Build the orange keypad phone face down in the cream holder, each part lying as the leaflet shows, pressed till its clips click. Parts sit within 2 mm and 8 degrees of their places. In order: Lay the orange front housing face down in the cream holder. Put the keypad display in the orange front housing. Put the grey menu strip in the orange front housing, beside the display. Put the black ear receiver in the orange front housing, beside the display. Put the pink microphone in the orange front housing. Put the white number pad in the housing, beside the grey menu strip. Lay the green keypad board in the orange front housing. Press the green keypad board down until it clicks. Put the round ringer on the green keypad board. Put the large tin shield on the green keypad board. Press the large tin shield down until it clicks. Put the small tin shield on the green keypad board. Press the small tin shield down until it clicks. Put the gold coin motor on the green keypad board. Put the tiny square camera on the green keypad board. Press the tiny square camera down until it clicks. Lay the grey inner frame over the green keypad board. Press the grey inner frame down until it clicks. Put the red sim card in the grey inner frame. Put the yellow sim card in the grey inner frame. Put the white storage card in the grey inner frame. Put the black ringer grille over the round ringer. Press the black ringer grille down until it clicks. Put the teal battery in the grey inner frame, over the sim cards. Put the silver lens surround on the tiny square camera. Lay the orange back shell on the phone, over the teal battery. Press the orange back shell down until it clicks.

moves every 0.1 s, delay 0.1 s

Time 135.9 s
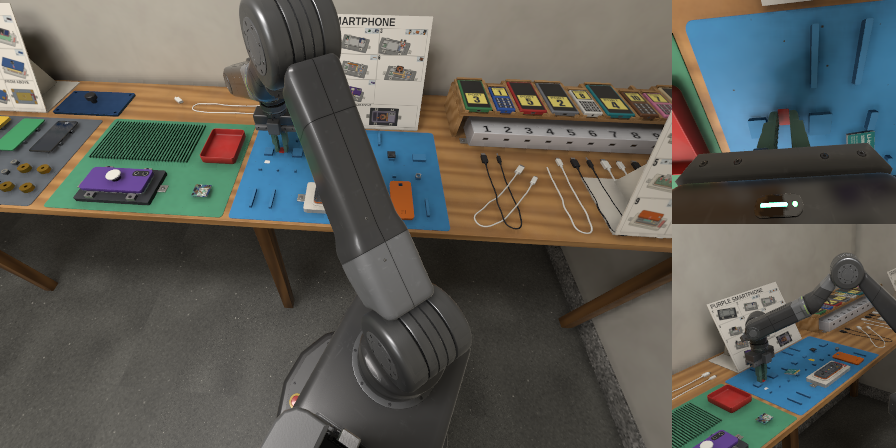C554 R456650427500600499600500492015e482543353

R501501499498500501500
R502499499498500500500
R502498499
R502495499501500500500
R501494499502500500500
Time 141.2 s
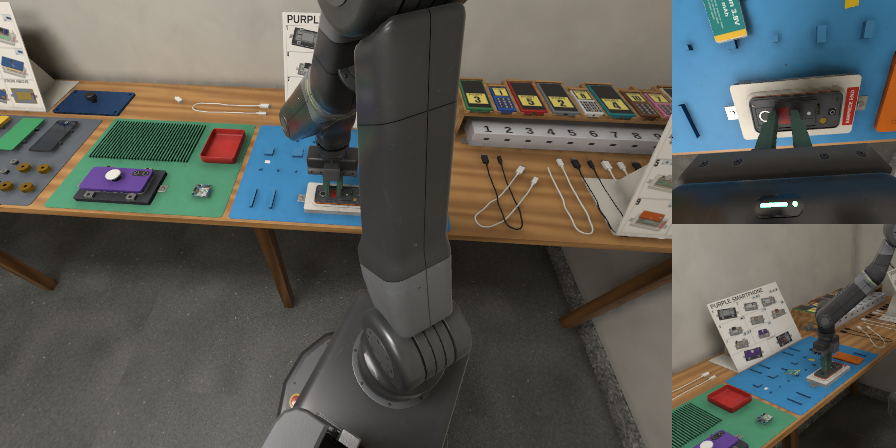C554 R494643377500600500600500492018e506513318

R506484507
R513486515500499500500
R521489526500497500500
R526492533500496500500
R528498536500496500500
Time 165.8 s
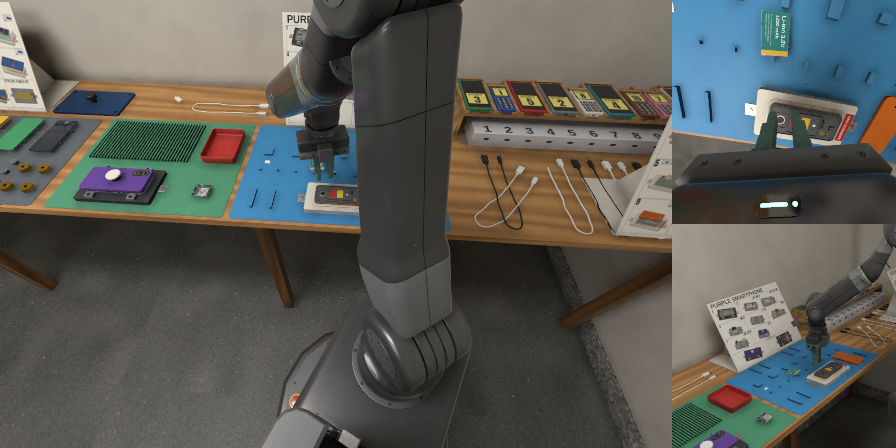C554 R484635387500600500595500531015e502515322

R460500527500468501500
R460502527500468500500
R460505527501468500500
R461508526501468501500
R463513525500468501500
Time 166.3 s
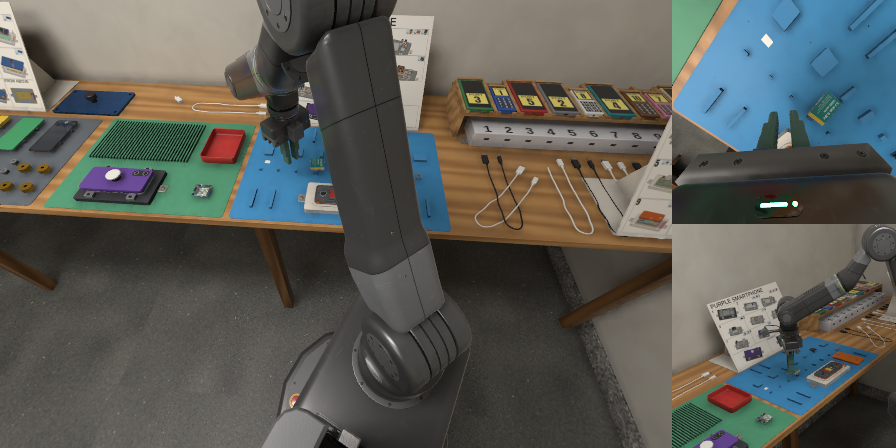C554 R463637402500600500561500579015e489525333

R464517524500469500500
R471519520501474500500
R480518514501479501500
R488514508501485501500
R493511504500490500500
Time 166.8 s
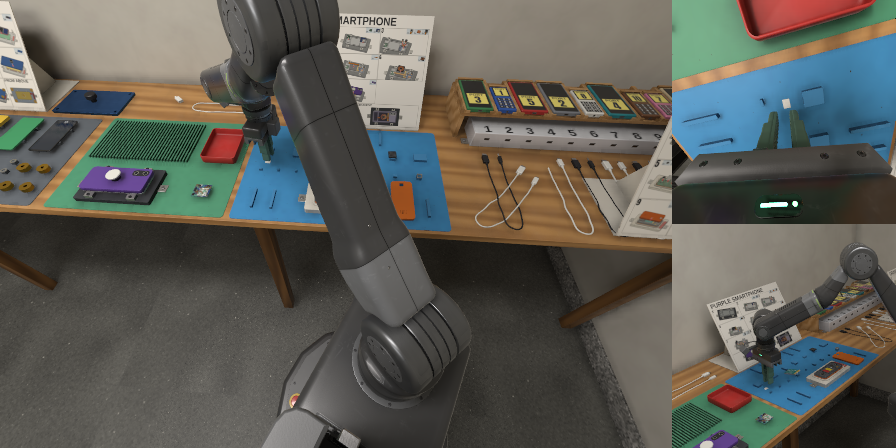C554 R448646413500600500517500599015e479536343

R497506502
R500503500
hold
hold
hold
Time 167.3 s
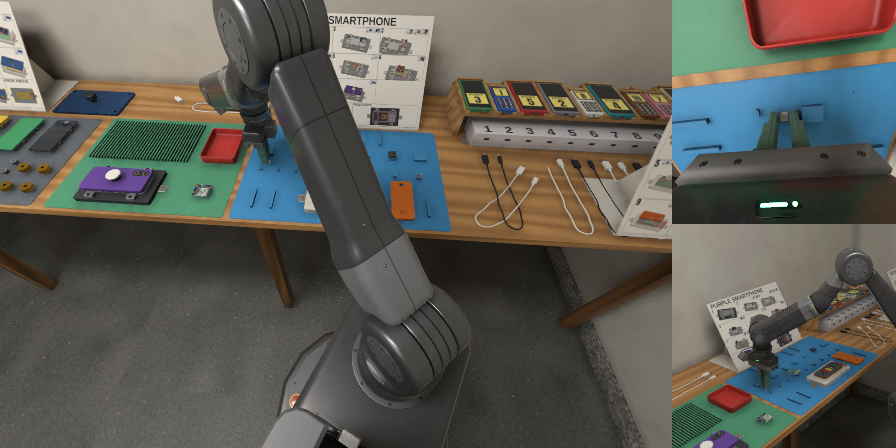C554 R446649414500600500511500599015e478538344

R500503499
R500505499
R500505499
R500503499
hold
R501501499501500500494
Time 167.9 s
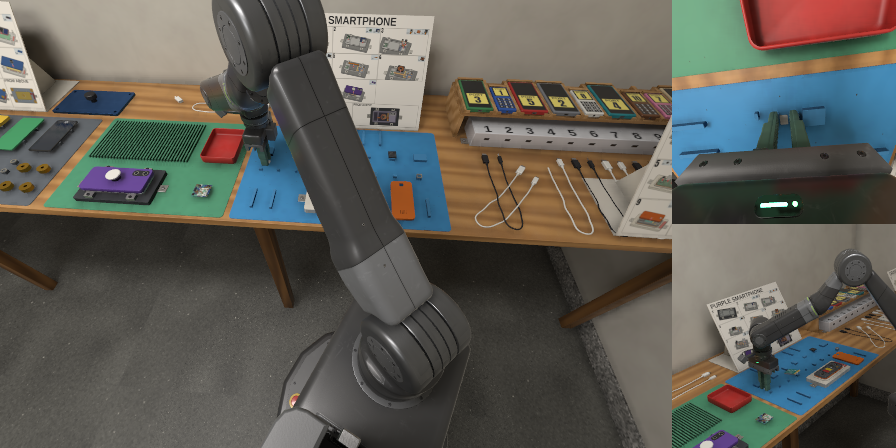C554 R446651414500600500511500599015e478538345

hold
hold
hold
hold
hold
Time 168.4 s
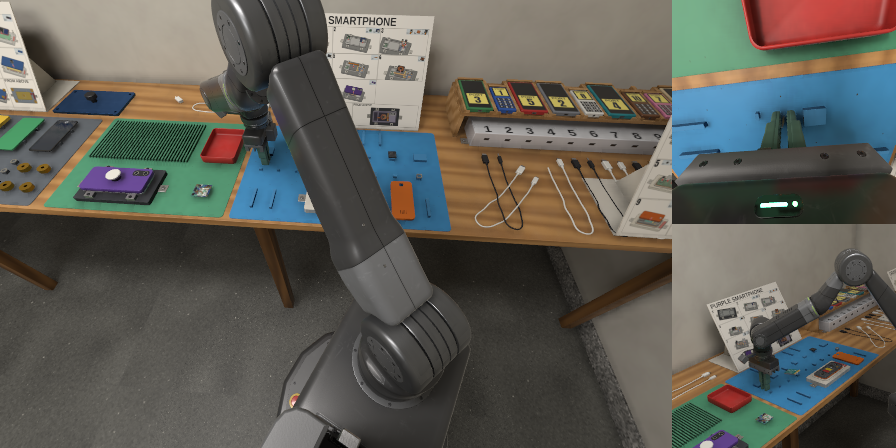C554 R446650414500600500511500599008e478538344

R501500500
hold
R501500500500500500503
R501500500500500500492
hold
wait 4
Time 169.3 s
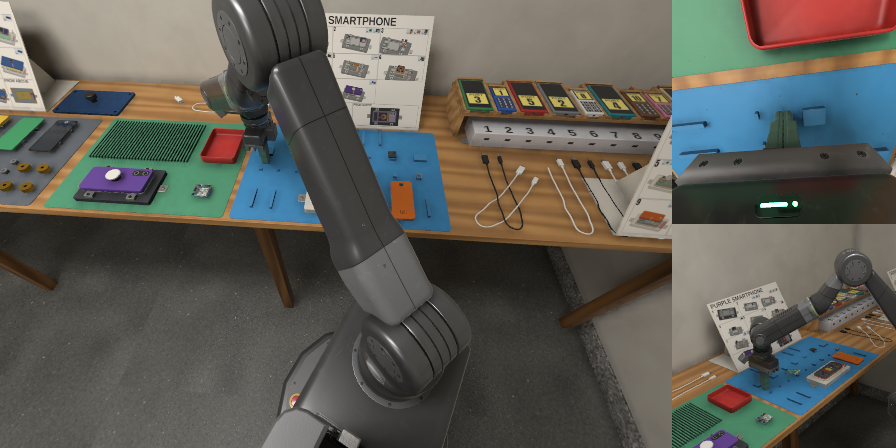C554 R446651414500600500511500599000e478538344

R500491499
R502483499500501501500
R509479494500507501500
R518480488500516501500
R527480482500524502500
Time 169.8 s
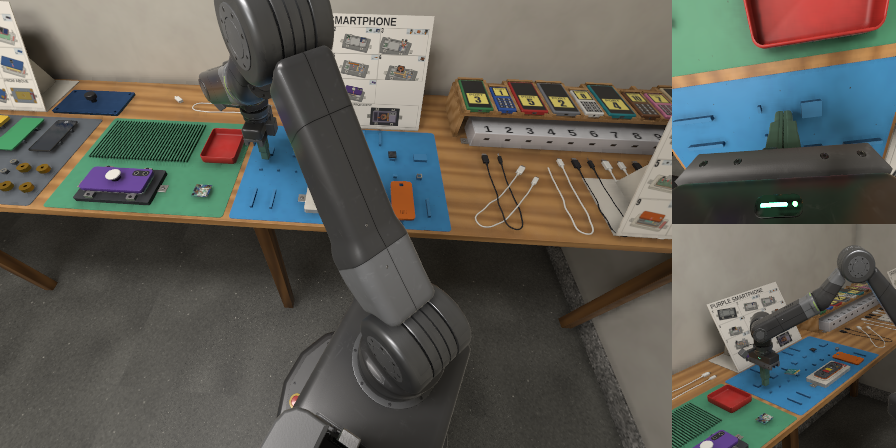C554 R449644412499600500519500598000e482533340

R536482477500529503500
R542486474499532503500
R542490472498532502500
R542494473498532502500
R543496473498532503500
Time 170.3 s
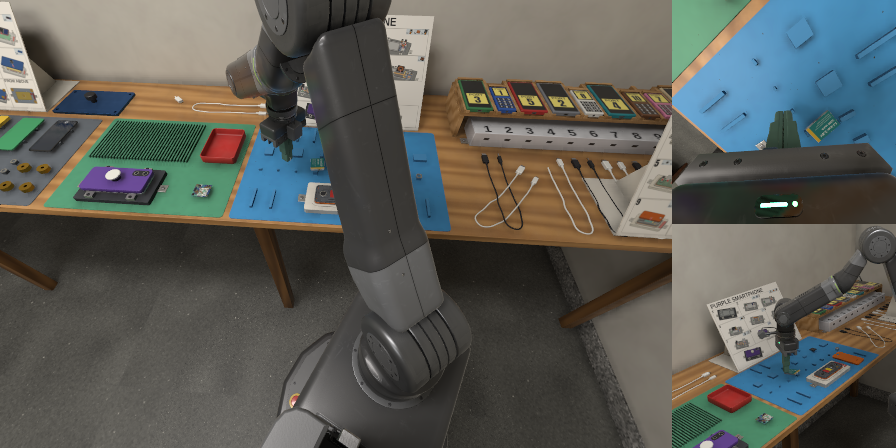C554 R468637399495600501568503574000e496520329

R544499472498532503500
R543501472497531502500
R542504473497531502500
R541507474497531503500
R535509477497526502500
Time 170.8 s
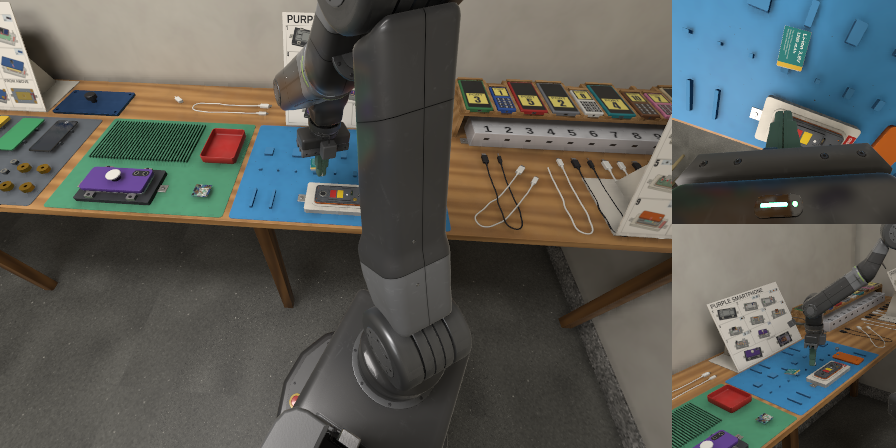C554 R491638385490599501597510523000e509513319

R527509482498521501500
R518509488498515501500
R511507493499509501500
R506504496499504500500
R503502498
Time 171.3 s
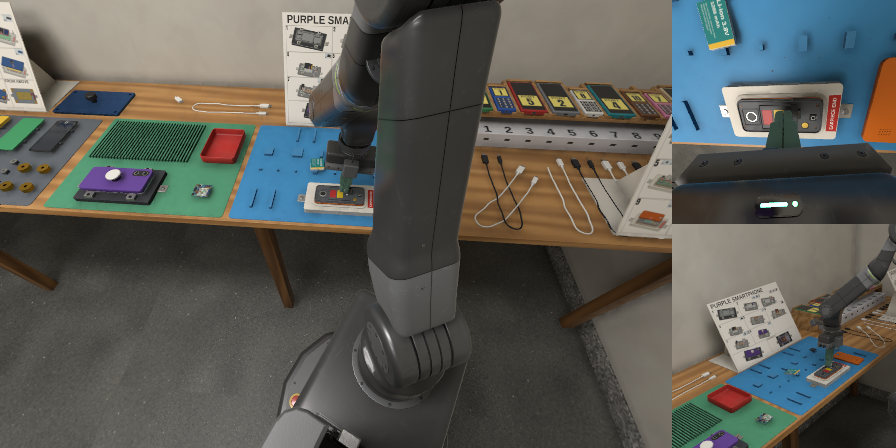C554 R501642378487599501599513493000e512512318

R501501499
hold
hold
R500501499
R500503499
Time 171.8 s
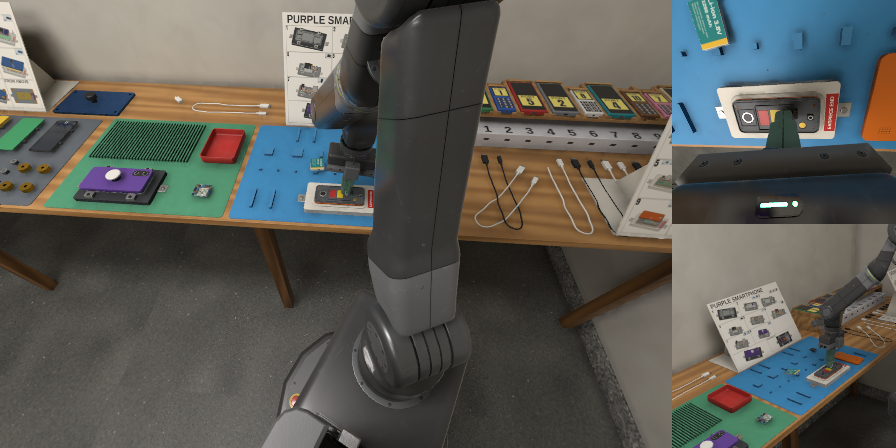C554 R502643378488599501599512492000e512513319

hold
hold
hold
R501500500500501500510
R501500500500501500507
hold
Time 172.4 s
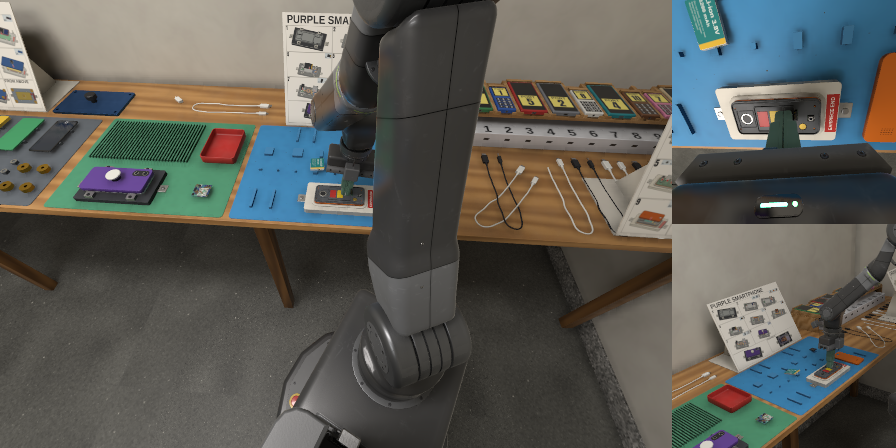C554 R502644378488599501599512492000e511513319

hold
hold
hold
hold
hold
R501499499500500493500
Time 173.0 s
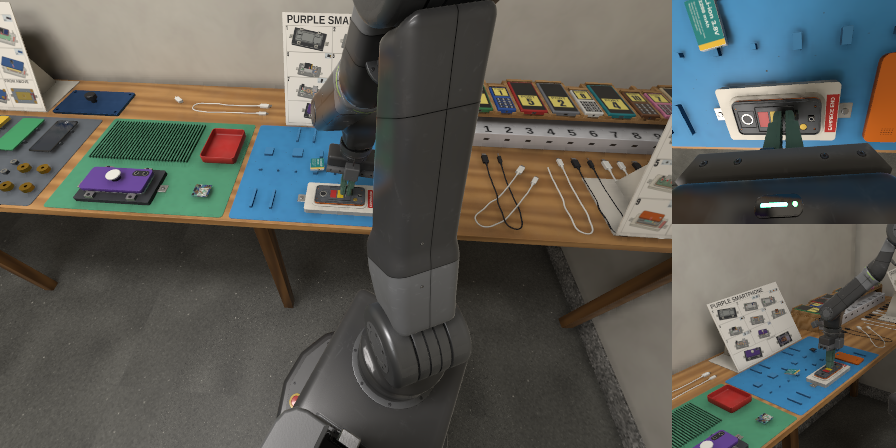C554 R502644378488599501599512492004e511513319

R501498499499500488510
R500498499500500491500
hold
hold
R501499500500500500500
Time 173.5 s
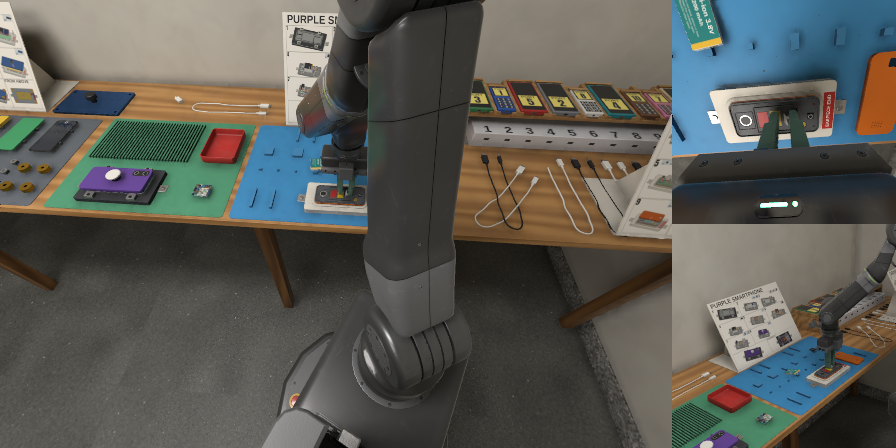C554 R502643378500600500600500492014e509513319

hold
hold
R502500499
hold
R503499499
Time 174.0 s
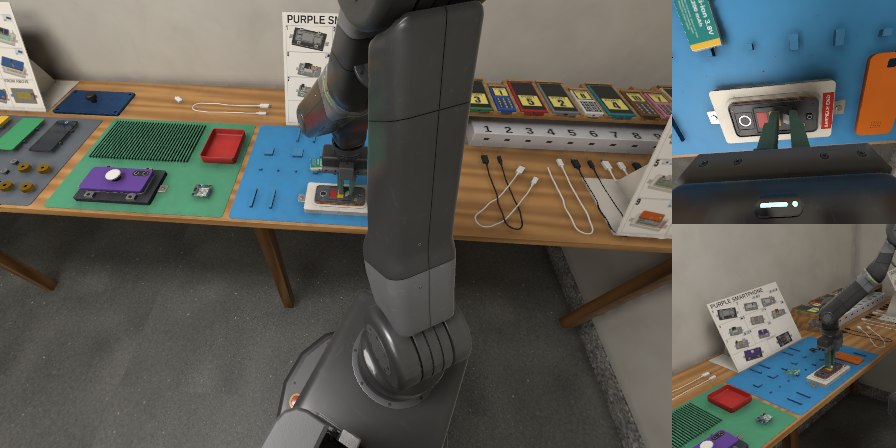C554 R502643378500600500600500492014e509513319

R503499499
hold
hold
hold
R501494499
R502488500500501500500
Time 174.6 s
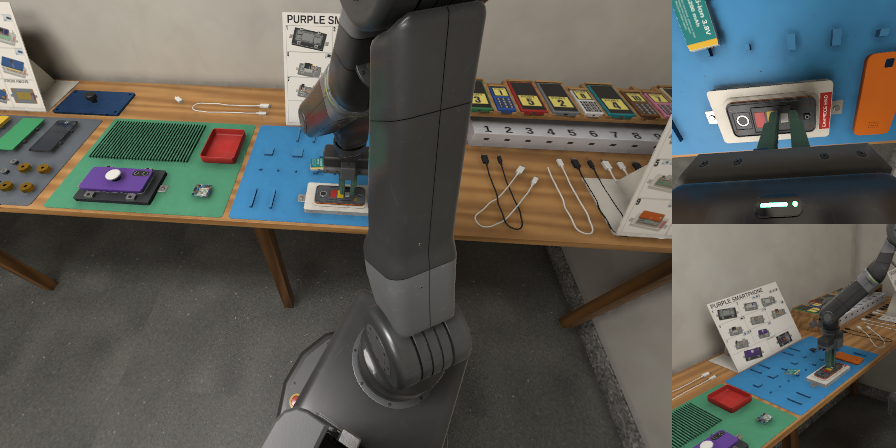C554 R503642378500600500600500492014e509513318

R507485507500509500500
R514485516500519500516
R522488526500528500500
R528491533500535500500
R531494536500538500500
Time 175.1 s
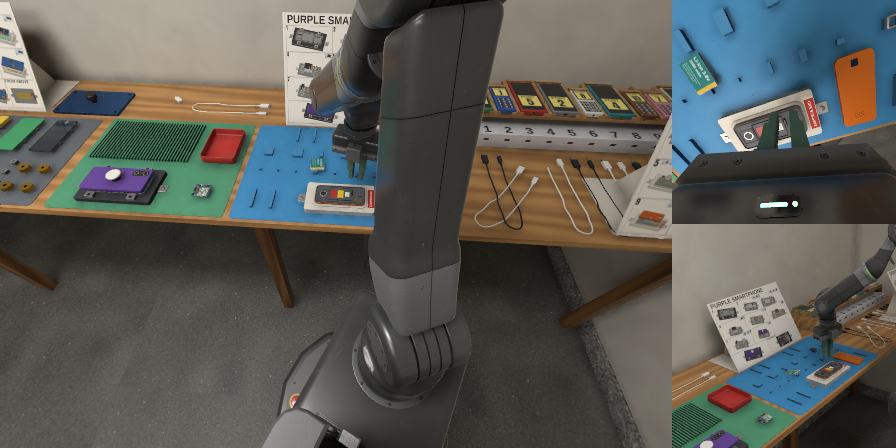C554 R512636388500600500589500454029e513513321

R532498537500538500500
R531502537500537500500
R531505536500537500500
R530509535500538500500
R529513533500537500500
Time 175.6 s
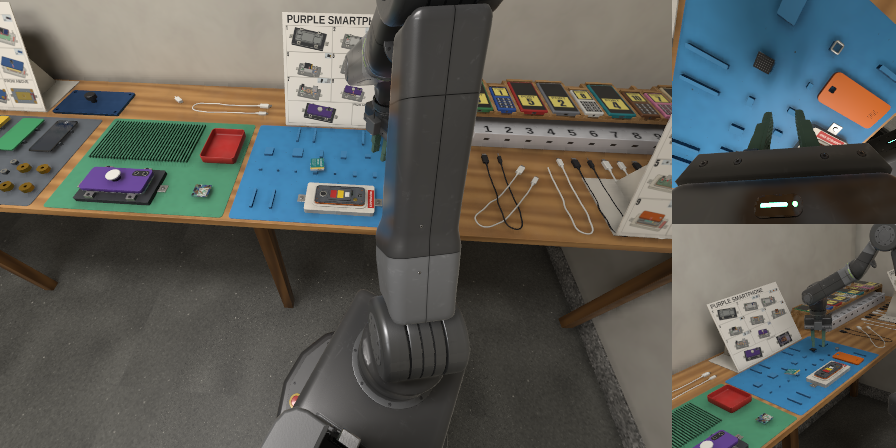C554 R528637408499600499538500407030e519520337

R523515527501531500500
R517516519501524499500
R510513511501517499500
R506510506500512500500
R503505503
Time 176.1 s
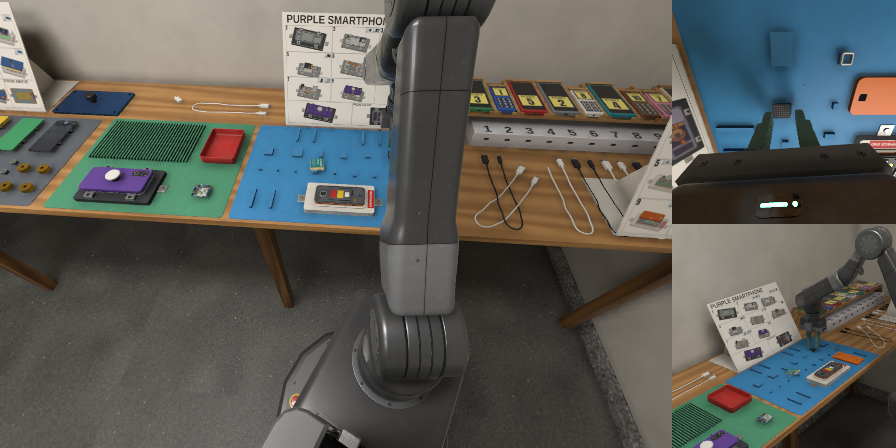C554 R536645418500600499497499400030e522528348

R501503501
R500501499501500500500
hold
hold
hold
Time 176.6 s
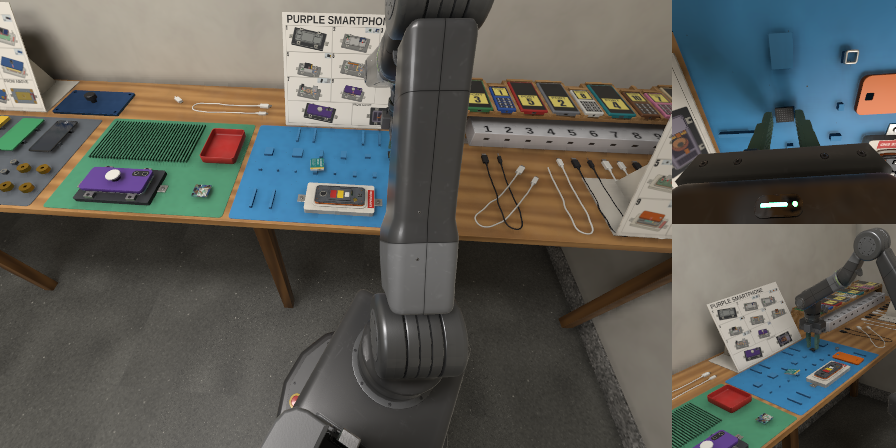C554 R536646418499600500495500400030e522528348

hold
hold
R500498498
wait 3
R501503499
R501506499
R500506499
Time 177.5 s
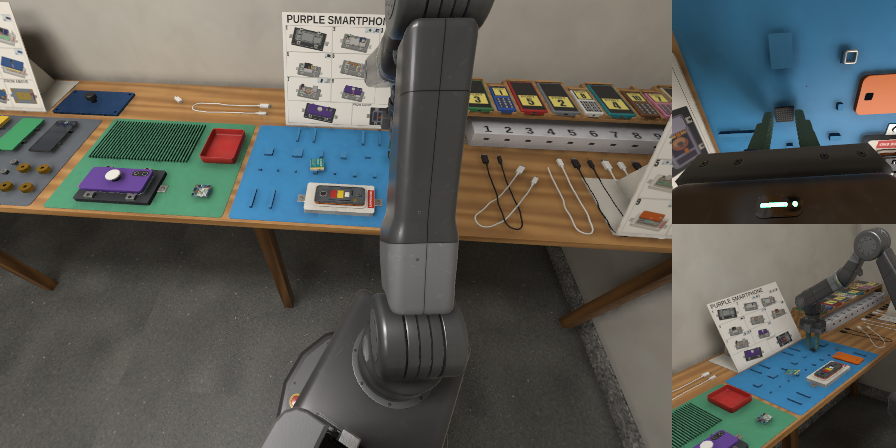C554 R537647418499600500495500400030e522528349

hold
hold
R500499499500500500495
hold
hold
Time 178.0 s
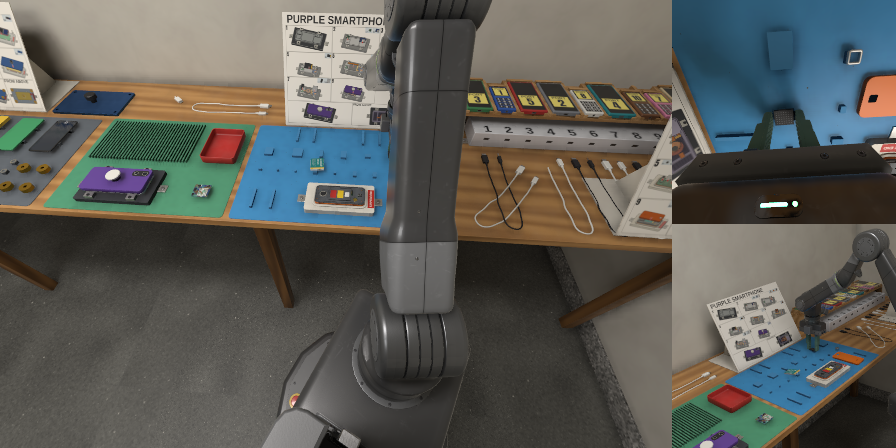C554 R536648418500600500495500400025e522529349

hold
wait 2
R501489499
R500479498
R493477492
R485480486
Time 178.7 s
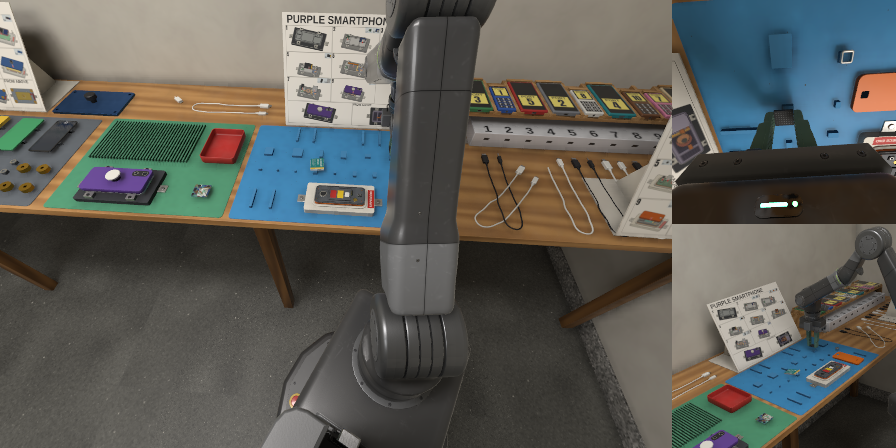C554 R535642417499600500495500400026e522526345

R476482479
R468484473500501500500
R464488469
R463492468500501500500
R463495468
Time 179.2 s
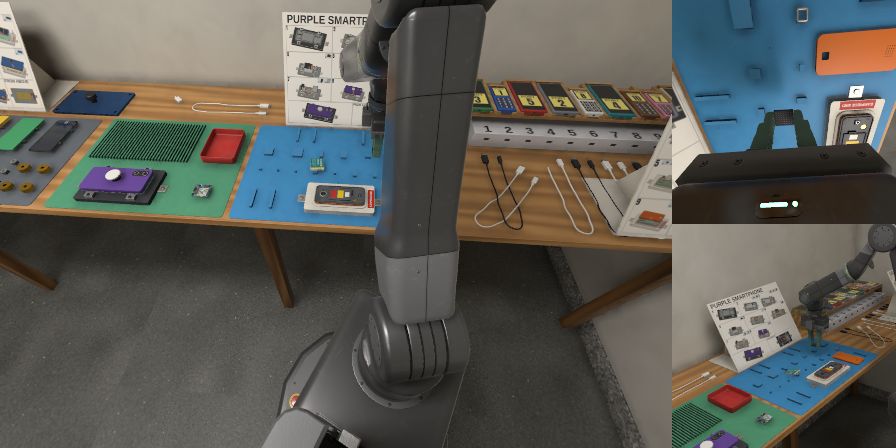C554 R519635403500600500494500400026e515518331

R463497468
R464500468
R464503469500501500500
R464507469
R465510470
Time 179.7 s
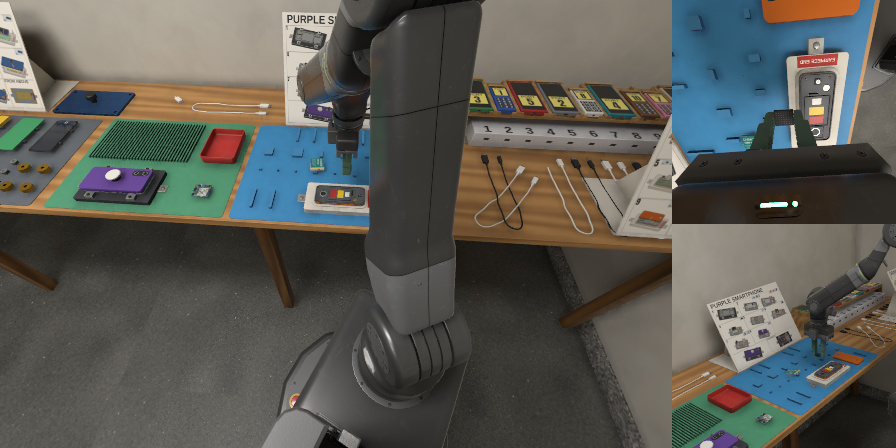C554 R499636387501600500493501400026e508514320

R471512475
R479512481500501501500
R487511488
R492509492
R496506496
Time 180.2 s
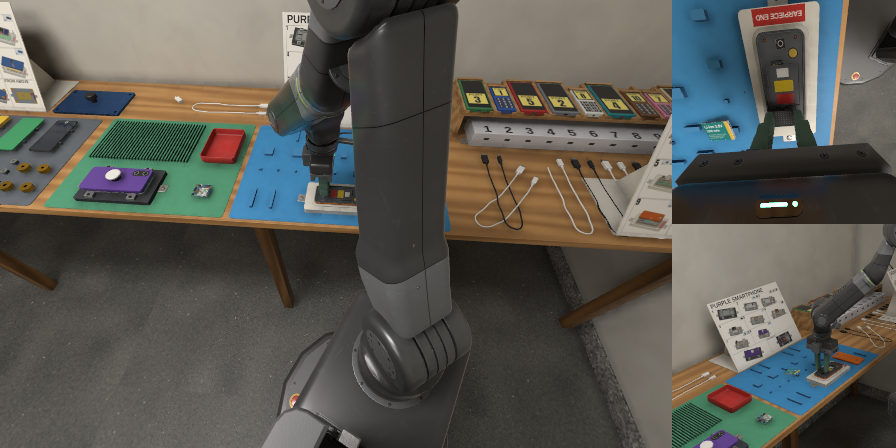C554 R488642378500600501492501400026e503514319

R499503498
hold
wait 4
R501500500
hold
hold
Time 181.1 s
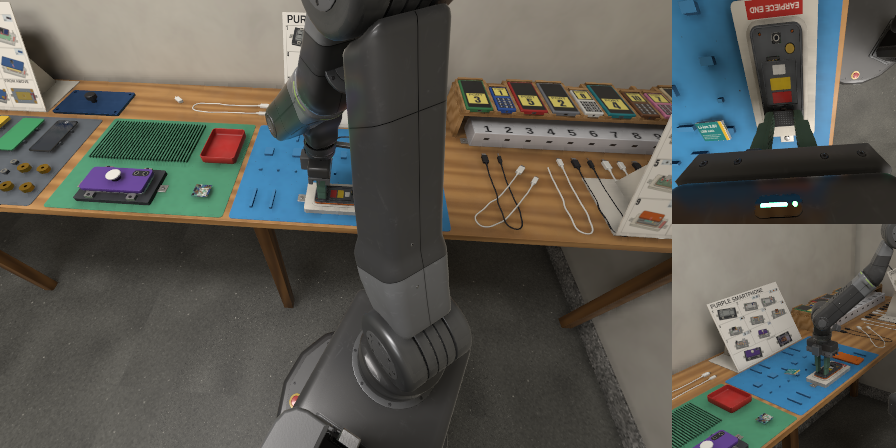C554 R488643378500600500492500400026e503514319

hold
R501500499501500500500
R502500499502500500500
R502501499
R501501499
R500501500
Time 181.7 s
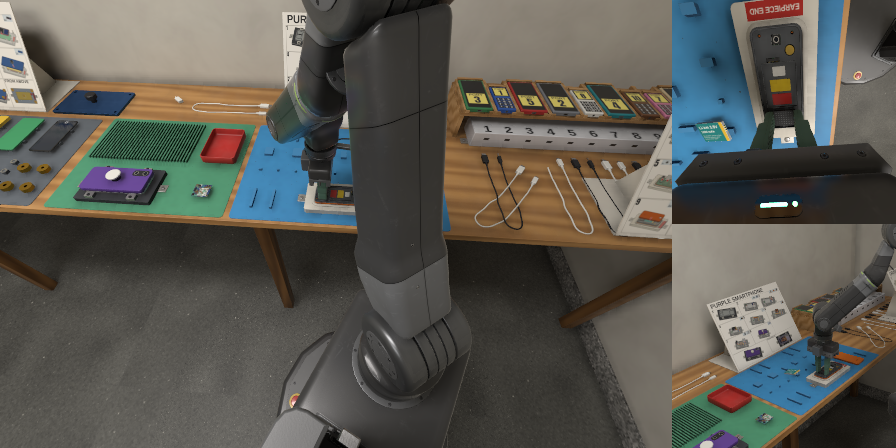C554 R488644378500600502492502400026e503514319

hold
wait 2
R501499499500500500503
hold
hold
R501500500
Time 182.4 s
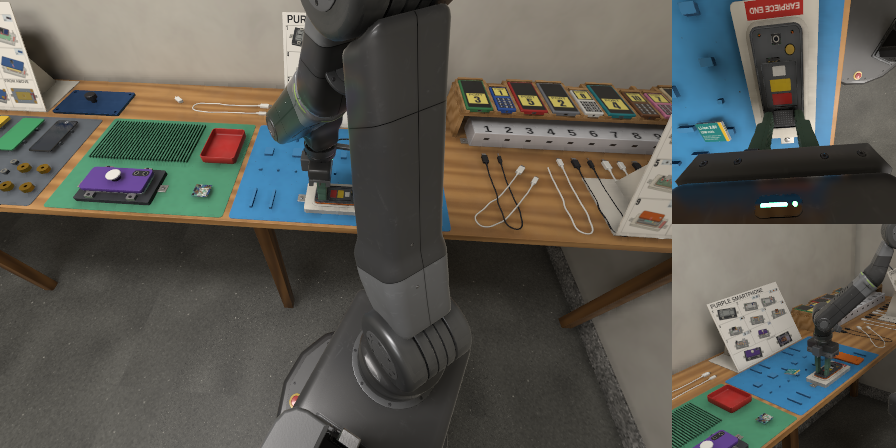C554 R488644378500600502492502400029e503514319

hold
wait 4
R500496499
R501494499
R501495499499500500500
R501498499498500500500
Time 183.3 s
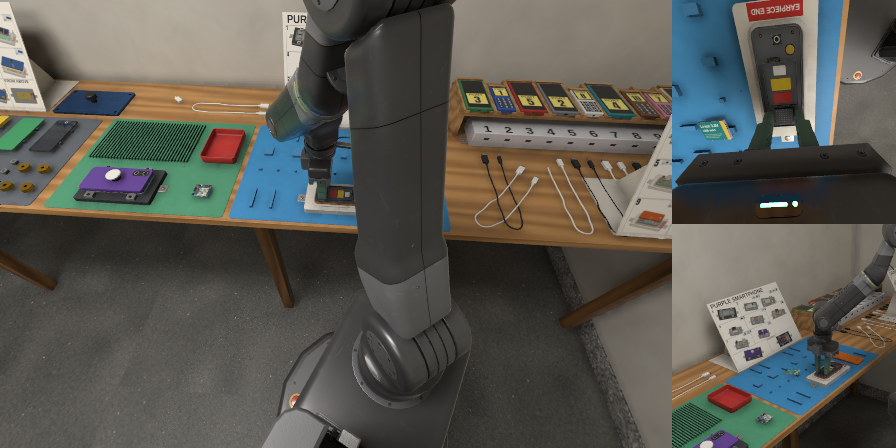C554 R488642378500600501492501400029e503514318

hold
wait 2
R501500500500500500478
hold
R501499499
hold
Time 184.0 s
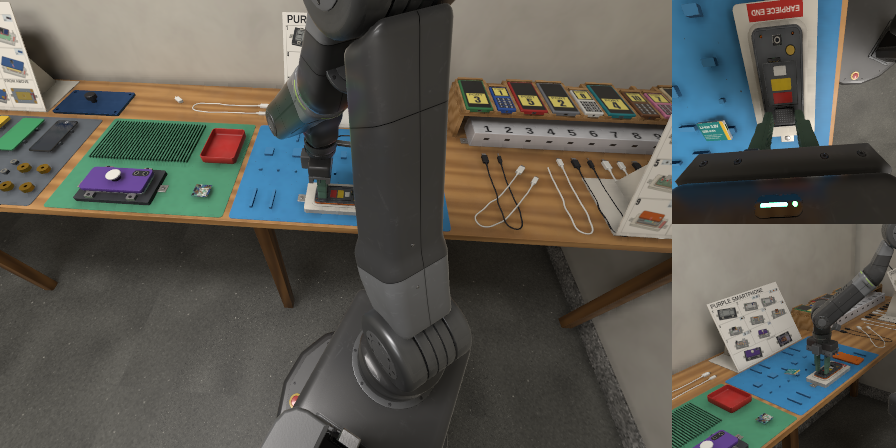C554 R488642378500600500492500400010e503514319

hold
hold
R501501500
R501503500
R500505499
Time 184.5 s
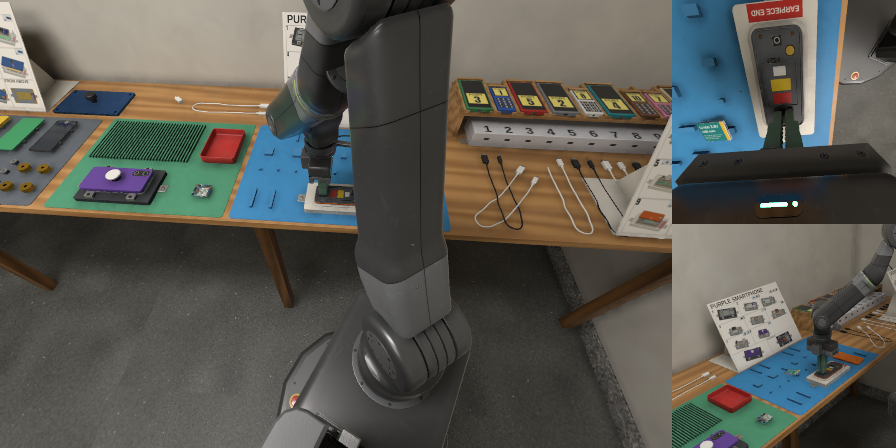C554 R488643378500600500492500400004e503514319

R500506499
R501507499
R501509499
R501509499
hold
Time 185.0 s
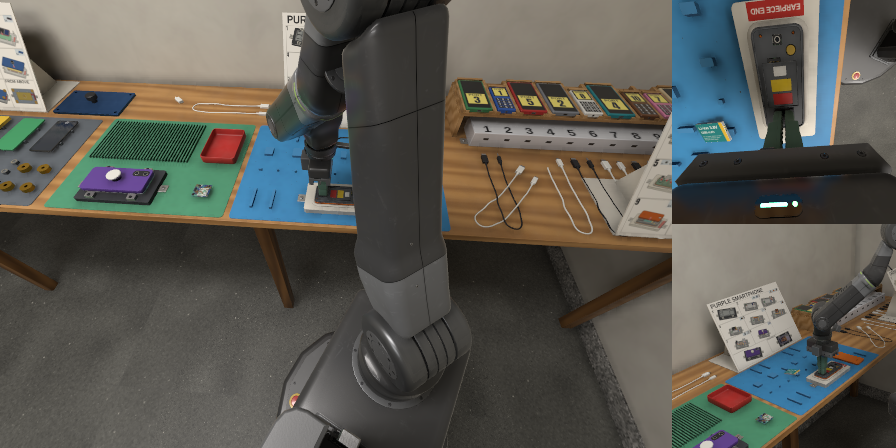C554 R488644379500600501492501400004e502514320

hold
R501503499
R501497500499498500500
R500493505499490501500
R498490512498480501539
R497490519497469501500
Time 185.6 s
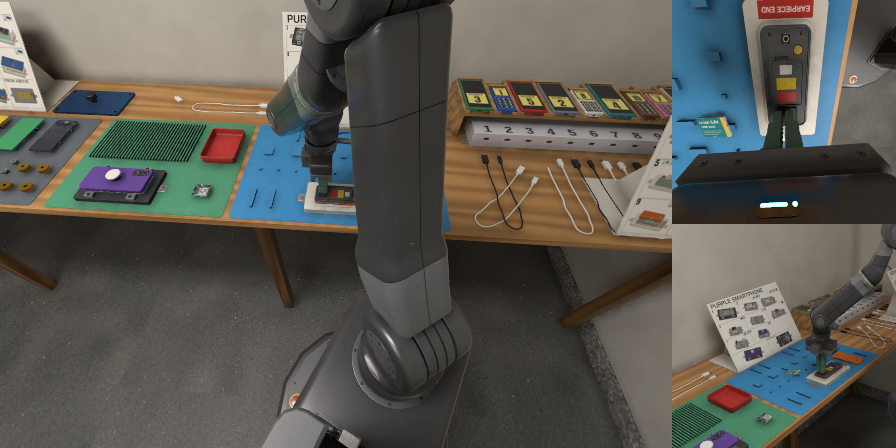C554 R488641381500600499507499400004e503515320

R496492525496462501500
R496495529496459502500
R496498529496458503500
R496501529496459504500
R497503529496459505500
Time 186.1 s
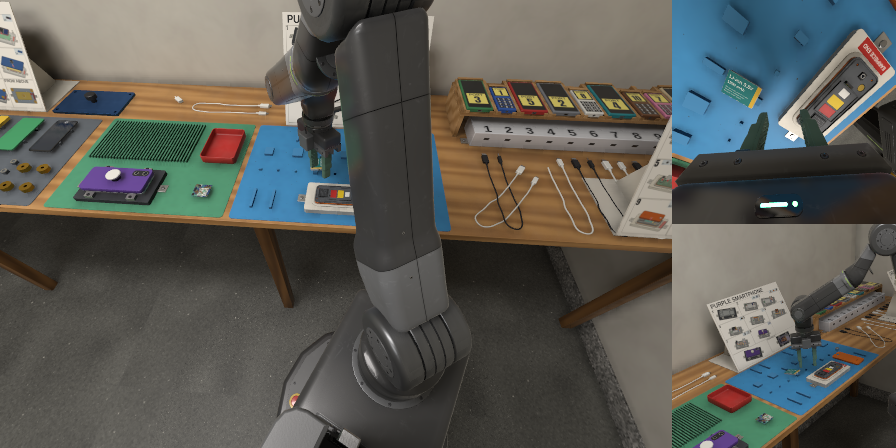C554 R485639396499600490572494431043e501521332

R496506528496459505500
R496509526497460506500
R497511521498465506500
R498511515498472505500
R499508508498481503500
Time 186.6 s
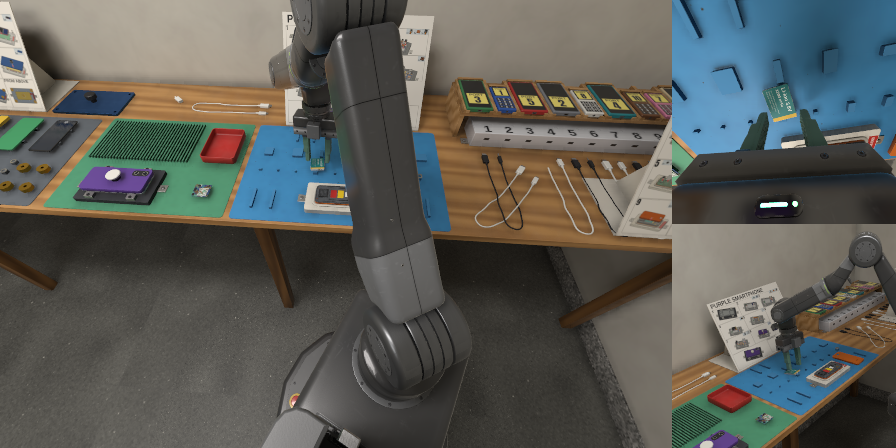C554 R483644408498599483600501491043e498530345

R500506504499488502500
R500503501500494501500
R500502500
hold
hold
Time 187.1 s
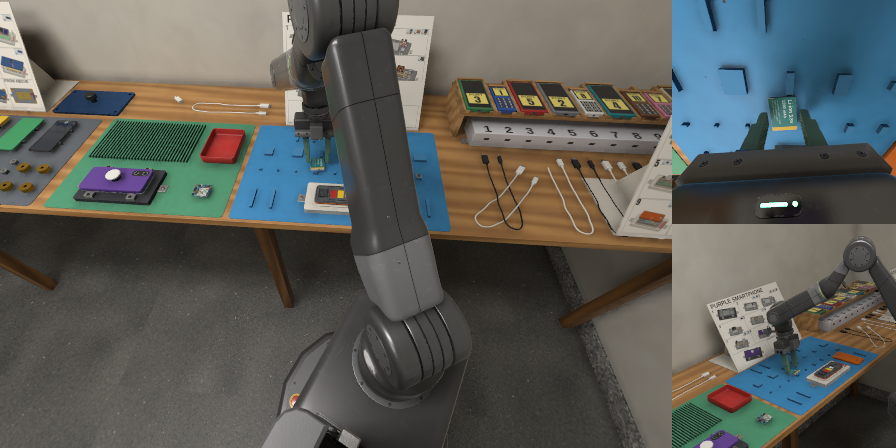C554 R483646410498598482600502503043e497532348

hold
hold
hold
R500499498
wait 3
R500500499500500497500
R500501499500500495500
R500504499500500496500
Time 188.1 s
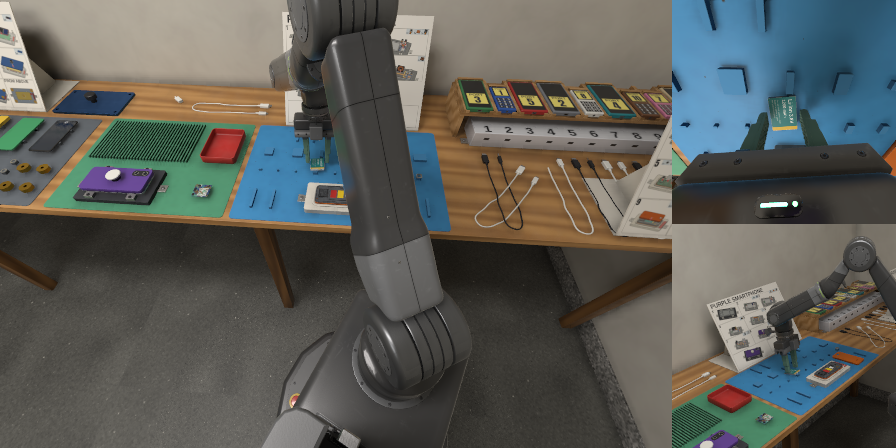C554 R483647409501598482600500503043e496532348

R500506498
R500504498
R500501498
hold
R501499499500500500493
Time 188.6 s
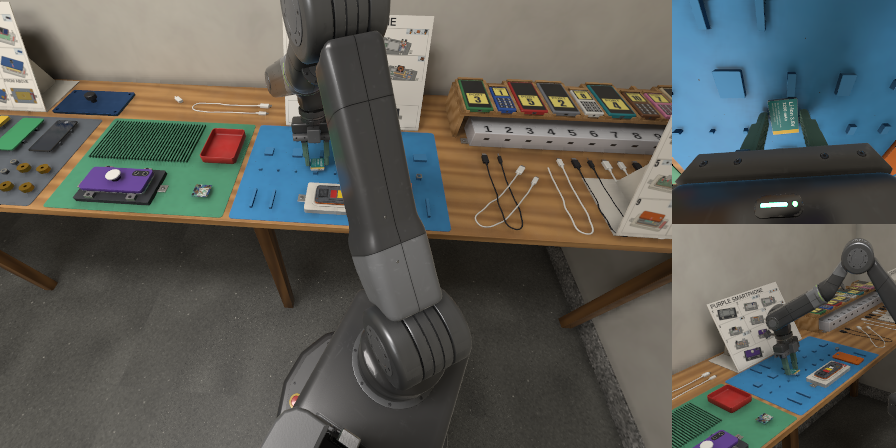C554 R483649409503598482600497503043e495533348

hold
hold
hold
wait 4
R500494499
R501488498501498500500
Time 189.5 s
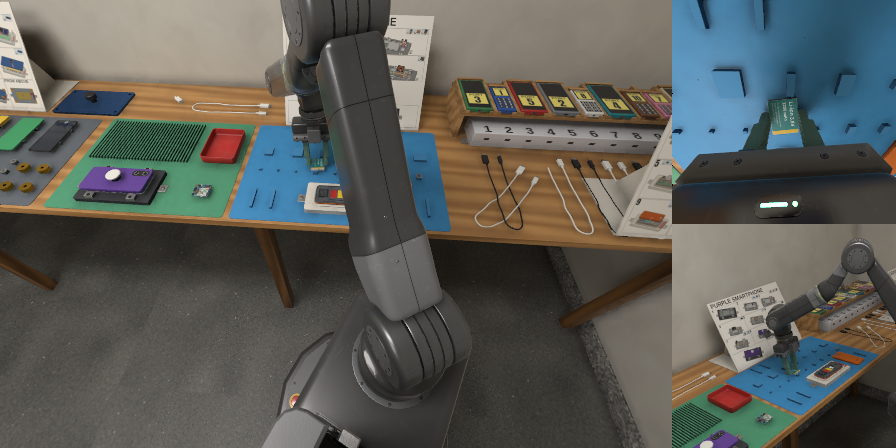C554 R483649409503598482600497503038e495533348

R504484492502489502500
R507484485502478504500
R511485476503467506500
R515488469504460507500
R518491465504457506500
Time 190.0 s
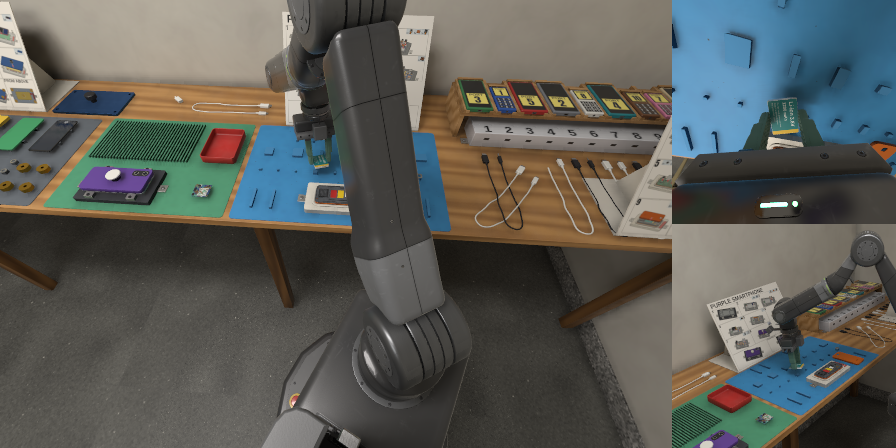C554 R487641402502599487592503539038e500523336

R518494464504456505500
R517497464505456504500
R517500465505457503500
R515502470504463502500
R512504477503471501500
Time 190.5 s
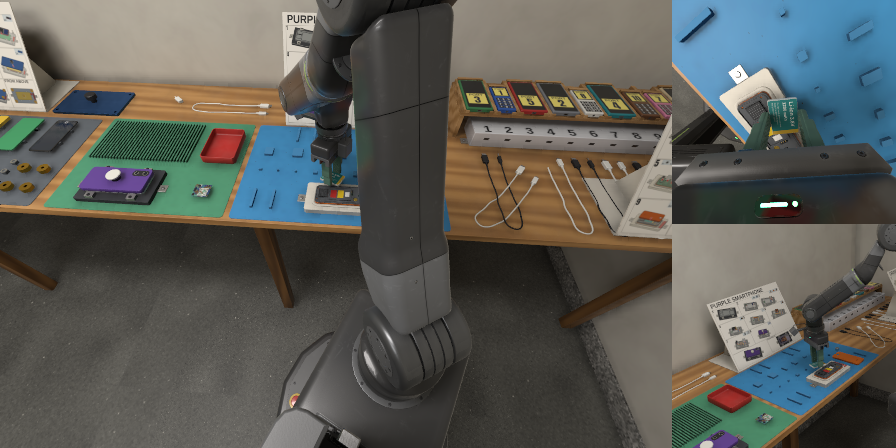C554 R495640383501600497535503593038e507514321

R509504484502480501500
R506504490501487501500
R503503494501493500500
hold
hold
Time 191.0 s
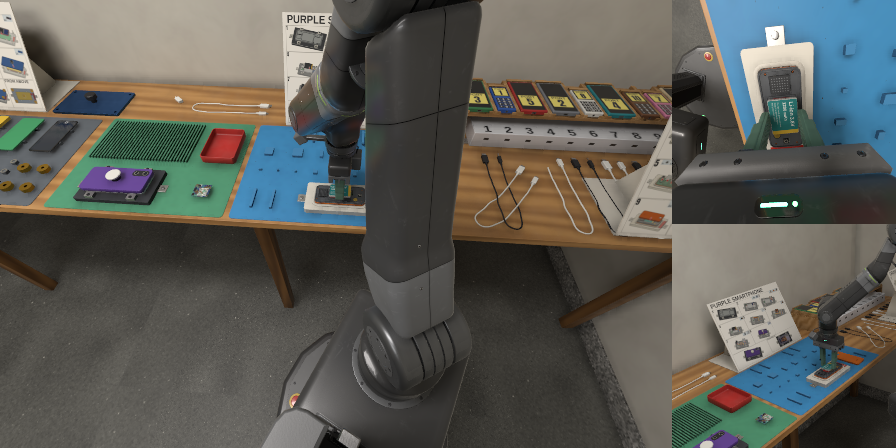C554 R498642377500600500508500600038e508513317

hold
hold
hold
R501500500
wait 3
R501501499
R501503499501500501500
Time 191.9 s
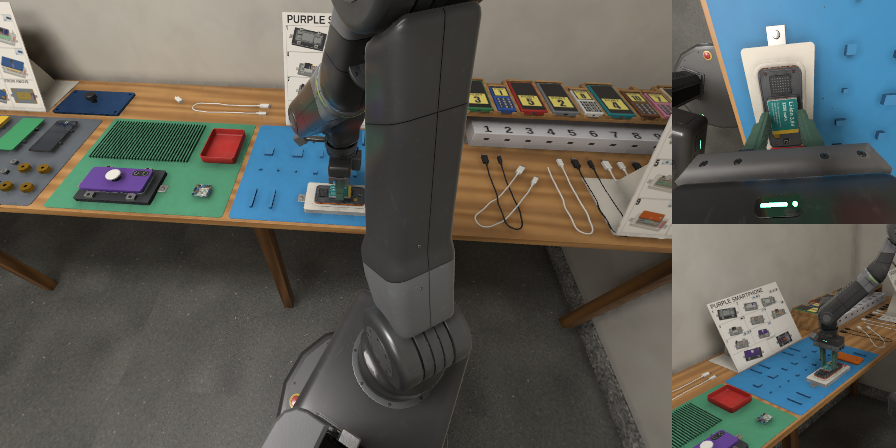C554 R499642377500600500508500600038e508513318

R501504499
hold
R500502500
hold
hold
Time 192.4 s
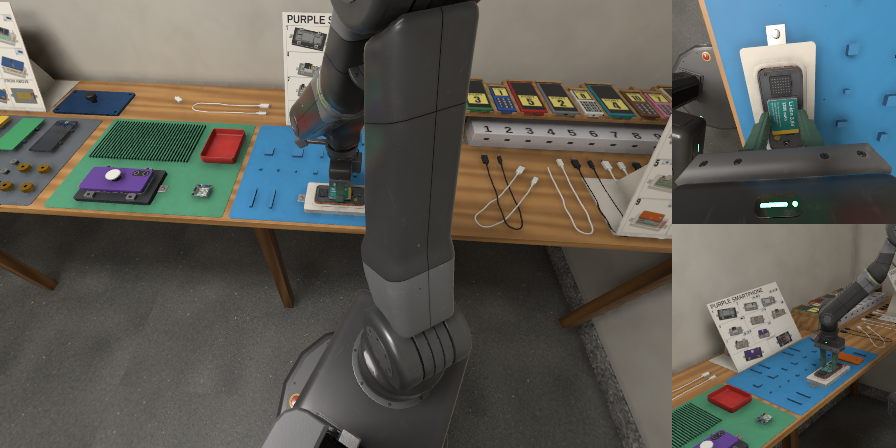C554 R499643377499600501508499600038e507513319

R501500499500500500505
hold
hold
hold
hold
hold
